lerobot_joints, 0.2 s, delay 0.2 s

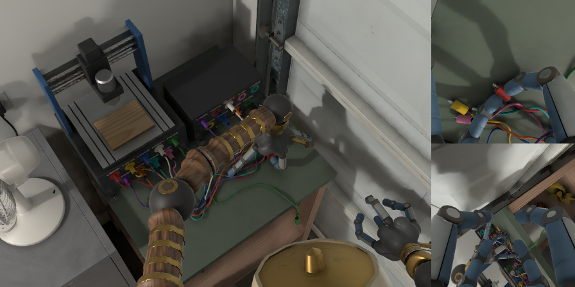R joints 107 70 -134 136 -10 -34 -43, 545 -348 898, 85 17 -50, -34 90 -27, 61, tips 0 -40 179, 41 0 179, 0 41 179, -40 0 179. L joints 1 70 -85 52 71 -81 72, 790 -87 822, 1 0 -100, -94 -35 -1, 12, tips 0 16 162, 139 0 164, 0 -15 161, -142 0 161. Torso joints 354. Base. Camera 4 114 2301, 50 -2 -87, -9 -100 -3
{"right_j1.pos": 106.9, "right_j2.pos": 70.1, "right_j3.pos": -133.9, "right_j4.pos": 136.5, "right_j5.pos": -9.8, "right_j6.pos": -34.2, "right_j7.pos": -43.0, "right_grip.pos": 31, "right_thumb_x.pos": 0.0, "right_thumb_y.pos": -40.5, "right_thumb_z.pos": 179.4, "right_index_x.pos": 40.7, "right_index_y.pos": 0.1, "right_index_z.pos": 179.0, "right_middle_x.pos": 0.1, "right_middle_y.pos": 40.6, "right_middle_z.pos": 179.0, "right_ring_x.pos": -40.3, "right_ring_y.pos": 0.2, "right_ring_z.pos": 179.1, "left_j1.pos": 1.2, "left_j2.pos": 69.9, "left_j3.pos": -85.1, "left_j4.pos": 52.4, "left_j5.pos": 70.7, "left_j6.pos": -81.3, "left_j7.pos": 72.4, "left_grip.pos": 6, "left_thumb_x.pos": 0.0, "left_thumb_y.pos": 16.0, "left_thumb_z.pos": 161.6, "left_index_x.pos": 138.6, "left_index_y.pos": -0.2, "left_index_z.pos": 163.8, "left_middle_x.pos": 0.4, "left_middle_y.pos": -15.2, "left_middle_z.pos": 160.8, "left_ring_x.pos": -141.7, "left_ring_y.pos": -0.3, "left_ring_z.pos": 161.5, "t1.pos": 354.2, "forward.pos": 0.0, "left.pos": 0.0, "turn_left.pos": 0.0}

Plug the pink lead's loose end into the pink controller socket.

{"right_j1.pos": 106.9, "right_j2.pos": 70.1, "right_j3.pos": -133.9, "right_j4.pos": 136.5, "right_j5.pos": -9.8, "right_j6.pos": -34.2, "right_j7.pos": -43.0, "right_grip.pos": 32, "right_thumb_x.pos": 0.0, "right_thumb_y.pos": -39.7, "right_thumb_z.pos": 178.7, "right_index_x.pos": 40.8, "right_index_y.pos": 0.1, "right_index_z.pos": 178.9, "right_middle_x.pos": 0.1, "right_middle_y.pos": 41.2, "right_middle_z.pos": 179.4, "right_ring_x.pos": -40.6, "right_ring_y.pos": 0.2, "right_ring_z.pos": 179.2, "left_j1.pos": 1.2, "left_j2.pos": 69.8, "left_j3.pos": -85.0, "left_j4.pos": 52.1, "left_j5.pos": 70.8, "left_j6.pos": -81.1, "left_j7.pos": 72.3, "left_grip.pos": 11, "left_thumb_x.pos": 0.0, "left_thumb_y.pos": 18.5, "left_thumb_z.pos": 162.5, "left_index_x.pos": 146.1, "left_index_y.pos": 0.5, "left_index_z.pos": 157.3, "left_middle_x.pos": -0.6, "left_middle_y.pos": -21.5, "left_middle_z.pos": 163.3, "left_ring_x.pos": -150.4, "left_ring_y.pos": 0.7, "left_ring_z.pos": 153.7, "t1.pos": 354.2, "forward.pos": 0.0, "left.pos": -0.1, "turn_left.pos": 0.0}
